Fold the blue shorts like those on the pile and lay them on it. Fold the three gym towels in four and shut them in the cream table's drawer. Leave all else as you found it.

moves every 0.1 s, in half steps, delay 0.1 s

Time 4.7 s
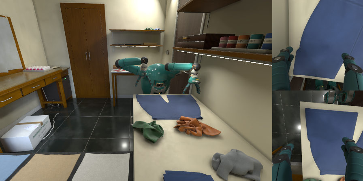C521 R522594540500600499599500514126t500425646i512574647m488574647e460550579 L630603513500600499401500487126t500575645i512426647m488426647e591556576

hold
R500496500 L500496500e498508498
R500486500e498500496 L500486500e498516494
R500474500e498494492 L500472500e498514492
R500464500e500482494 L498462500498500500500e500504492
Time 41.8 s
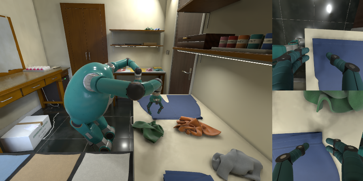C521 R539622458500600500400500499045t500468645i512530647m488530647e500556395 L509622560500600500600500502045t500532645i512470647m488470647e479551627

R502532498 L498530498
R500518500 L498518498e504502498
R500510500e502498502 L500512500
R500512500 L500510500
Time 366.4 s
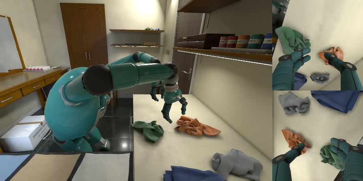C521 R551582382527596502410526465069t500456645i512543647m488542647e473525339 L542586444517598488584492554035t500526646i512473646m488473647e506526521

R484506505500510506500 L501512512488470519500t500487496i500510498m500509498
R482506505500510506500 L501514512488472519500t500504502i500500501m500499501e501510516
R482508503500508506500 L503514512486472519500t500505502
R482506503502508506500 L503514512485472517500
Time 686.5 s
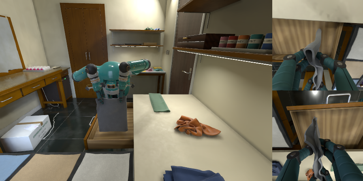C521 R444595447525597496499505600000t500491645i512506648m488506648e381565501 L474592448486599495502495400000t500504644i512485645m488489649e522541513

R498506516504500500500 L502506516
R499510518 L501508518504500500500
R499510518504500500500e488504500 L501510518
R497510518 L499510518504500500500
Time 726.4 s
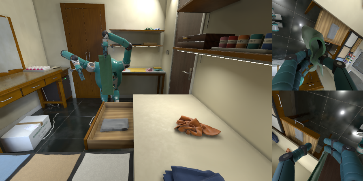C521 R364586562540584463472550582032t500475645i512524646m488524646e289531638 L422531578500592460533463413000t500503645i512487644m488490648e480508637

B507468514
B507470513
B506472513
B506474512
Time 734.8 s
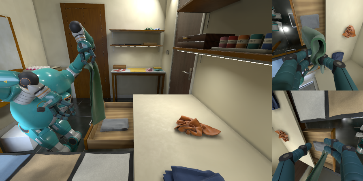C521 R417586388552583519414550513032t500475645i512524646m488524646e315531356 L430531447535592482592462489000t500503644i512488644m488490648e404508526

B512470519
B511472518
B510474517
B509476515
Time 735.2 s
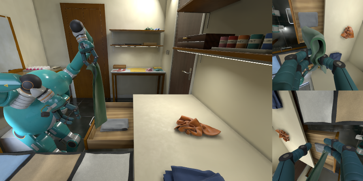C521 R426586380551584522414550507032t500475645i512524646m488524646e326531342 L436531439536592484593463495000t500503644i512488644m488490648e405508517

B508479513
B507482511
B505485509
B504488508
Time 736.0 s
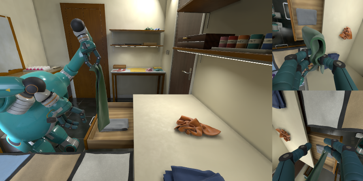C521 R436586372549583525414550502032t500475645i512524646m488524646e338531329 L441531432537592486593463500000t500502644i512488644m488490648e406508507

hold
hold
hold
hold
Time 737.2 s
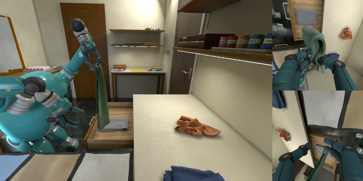C521 R436586372549583525414550502032t500475645i512524646m488524646e338531328 L441531432537592486593463500000t500503644i512488644m488490648e406508507

hold
hold
hold
hold
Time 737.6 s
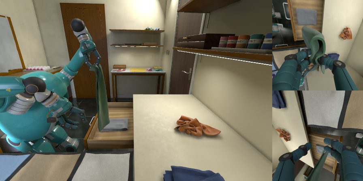C521 R436586372549583525414550502032t500475645i512524646m488524646e338531328 L441531432537592486593463500000t500503644i512488644m488490648e406508507

hold
hold
hold
hold
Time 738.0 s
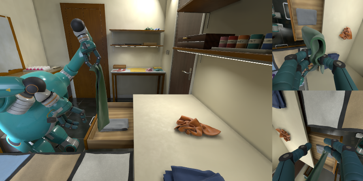C521 R436586372549583525414550502032t500475645i512524646m488524646e338531328 L441531432537592486593463500000t500503644i512488644m488490648e406508507

hold
hold
hold
hold
hold
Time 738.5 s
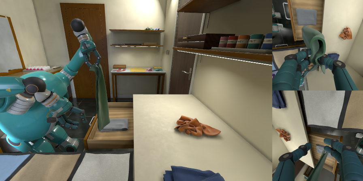C521 R436586372549583525414550502032t500475645i512524646m488524646e338531328 L441531432537592486593463500000t500503644i512488644m488490648e406508507

hold
hold
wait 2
L494512496500498504500
L488524494502498508500
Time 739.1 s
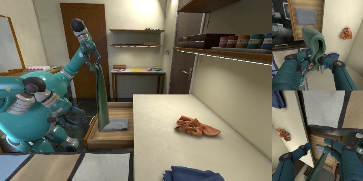C521 R436586372549583525414550502032t500475645i512524646m488524646e338531328 L441531432537592486593463501000t500503644i512488644m488490648e406508507

L486530492504498510500
L486530492502498510500
L486530492502498510500
L486530492502498510500
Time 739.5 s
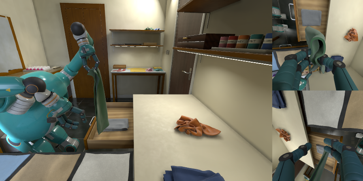C521 R436586372549583525414550502032t500475645i512524646m488524646e338531328 L438537431531595489595469501000t500502644i512488644m488490648e408510506

L488528494502498510500
L490528496502500510500
L490528496502500510500e506506496
L488528496502498508500
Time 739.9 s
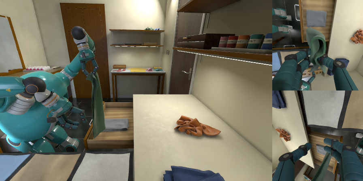C521 R436586372549583525414550502032t500475645i512524646m488524646e338531328 L435544430524597491597476501000t500502644i512488644m488490648e410512505

L488526496504498508500
L492526496504500510500
L496522498502500508500
L500518500502500506500
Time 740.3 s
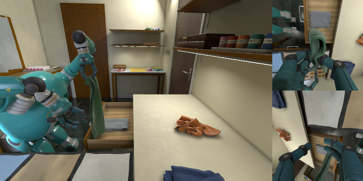C521 R436586372549583525414550502032t500475645i512524646m488524646e338531328 L433550429517598494598483501000t500502644i512488644m488490648e412514504

L502514500502500506500
L504514500
L508512500500498502500
L512508502
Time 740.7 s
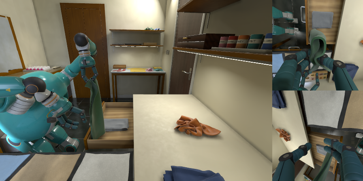C521 R436586372549583525414550502032t500475645i512524646m488524646e338531328 L433553429514599495599486501000t500502644i512488644m488490648e413516503

L514508502
L516508500
L518508500
L520510500
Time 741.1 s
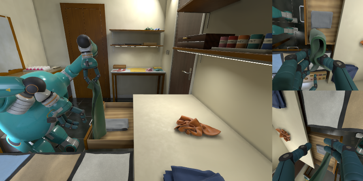C521 R436586372549583525414550502032t500475645i512524646m488524646e338531328 L437555429514599495599486502000t500502644i512488644m488490648e415518503

L520510502
L520510502e502502496
L520508500
L520508500
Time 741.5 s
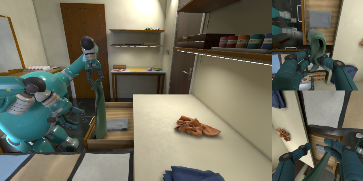C521 R436586372549583525414550502032t500475645i512524646m488524646e338531328 L441557429514599495599486502000t500502644i512488644m488490648e416519502

L520510500
L518512502
L518514502
L518512502
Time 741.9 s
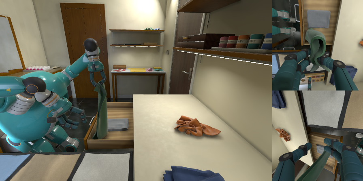C521 R436586372549583525414550502032t500475645i512524646m488524646e338531328 L446559429514599495599486502000t500502644i512488644m488490648e417521502

L518512500
L518512500
L518516500
L518520502
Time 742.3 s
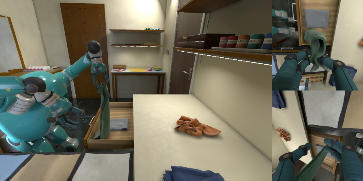C521 R436586372549583525414550502032t500475645i512524646m488524646e338531328 L450562429514599495599486502000t500502644i512488644m488490648e418523501

L518522502502500498500
L518522502
L518522500500500498500
L520524500
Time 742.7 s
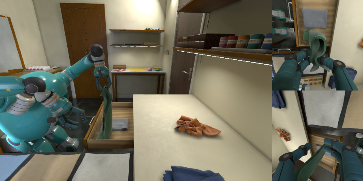C521 R436586372549583525414550502032t500475645i512524646m488524646e338531328 L454567429515599495599485502000t500502644i512488644m488490648e420526501

L524528500e506512498
L528532502500500498500e506512498
L530534501e510518498
L532536501e512522496
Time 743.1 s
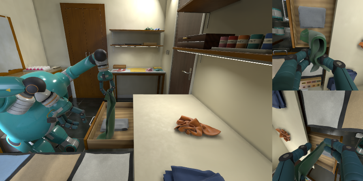C521 R436586372549583525414550502032t500475645i512524646m488524646e338532328 L459574429516599495599484502000t500502644i512488644m488490648e422529500

L532534501e510520494
L532536501500500498500
L532534499
L532536501
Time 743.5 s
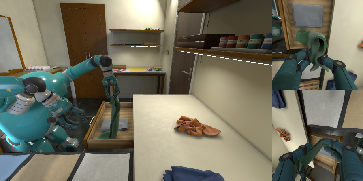C521 R436586372549584525414550502032t500475645i512524646m488524646e338531328 L466580429517598495599483502000t500502644i512488644m488490648e424533499

L532536501500500498500
L534536501
L536536501500500498500
L536538501500500496500
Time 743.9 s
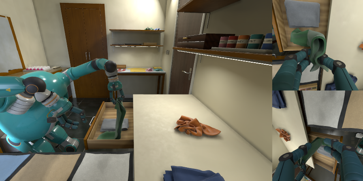C521 R436586372549583525414550502032t500475645i512524646m488524646e338531328 L474589429518598495598482501000t500502644i512488644m488490648e426539497

L536536501
L534536501500500498500
L534536501
L532536499500500496500
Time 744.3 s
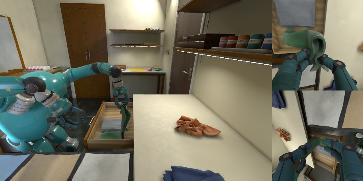C521 R436586372549583525414550502032t500475645i512524646m488524646e338531328 L482597430520598495598480501000t500502644i512488644m488490648e427545494

L526530500
L518526500500500496500e502510488
L514522500500500496500
L512520502
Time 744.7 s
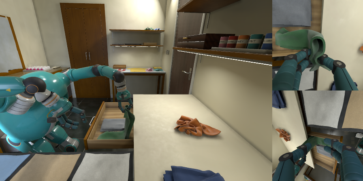C521 R436586372549583525414550502032t500475645i512524646m488524646e338531328 L487603430522598495598478501000t500502644i512488644m488490648e428550491

L512522502500500496500
L512522500
L508514500
hold
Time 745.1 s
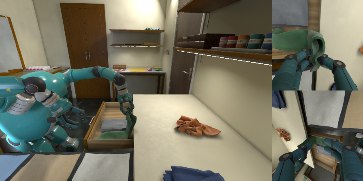C521 R436586372549583525414550502032t500475645i512524646m488524646e338532329 L490608430524597495597476501000t500502644i512488644m488490648e428553491

hold
hold
hold
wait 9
L492486500
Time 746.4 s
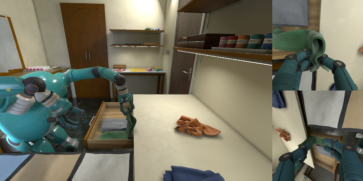C521 R436586372549583525414550502032t500475645i512524646m488524646e338532329 L490608430524597495597476501000t500502644i512488644m488490648e428553490

L486470498500498502500
L482464498500498504500
L482466500500500504500
L484466500500500504500
